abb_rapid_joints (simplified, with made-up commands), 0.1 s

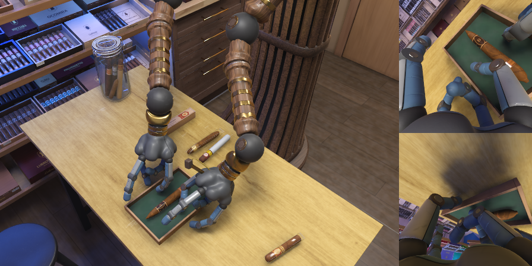R joints -6 51 -73 42 41 -48 -41, 813 162 778, 36 21 -91, -12 98 18, 30, tips 0 -25 179, -26 0 113, 0 25 179, -109 0 179. L joints -34 42 97 74 1 -63 19, 810 325 776, 65 -21 -73, -12 -98 17, 38, tips 0 30 179, 110 0 179, -1 -27 180, 26 0 113. Torso joints 490. Camera 1186 754 1703, -49 -50 -71, -71 70 0
T_ROB_R: MoveAbsJ [-5.9,50.6,-72.6,42.4,40.5,-48.4,-41.1], v10, fine, tool0;
T_ROB_R: g_MoveTo 30.2;
T_ROB_R: Set_thumb [0.0,-24.8,179.1];
T_ROB_R: Set_index [-25.8,0.0,113.5];
T_ROB_R: Set_middle [0.0,25.0,178.9];
T_ROB_R: Set_ring [-109.4,0.0,179.0];
T_ROB_L: MoveAbsJ [-34.3,42.3,97.0,73.7,1.2,-62.5,19.2], v10, fine, tool0;
T_ROB_L: g_MoveTo 37.7;
T_ROB_L: Set_thumb [0.0,29.9,179.0];
T_ROB_L: Set_index [109.8,0.0,178.8];
T_ROB_L: Set_middle [-1.1,-27.4,180.5];
T_ROB_L: Set_ring [25.9,0.0,113.4];
Set_torso [489.6];

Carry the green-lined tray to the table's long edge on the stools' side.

T_ROB_R: MoveAbsJ [-6.1,50.5,-72.5,42.0,40.4,-48.1,-41.1], v20, fine, tool0;
T_ROB_R: g_MoveTo 29.8;
T_ROB_R: Set_thumb [0.0,-24.6,179.0];
T_ROB_R: Set_index [-25.7,0.0,113.7];
T_ROB_R: Set_middle [0.0,24.7,178.6];
T_ROB_L: MoveAbsJ [-34.5,42.3,97.3,73.6,1.2,-62.1,19.5], v20, fine, tool0;
T_ROB_L: g_MoveTo 37.8;
T_ROB_L: Set_thumb [0.0,30.3,179.1];
T_ROB_L: Set_middle [-1.0,-26.8,180.4];
T_ROB_L: Set_ring [26.3,0.0,114.0];
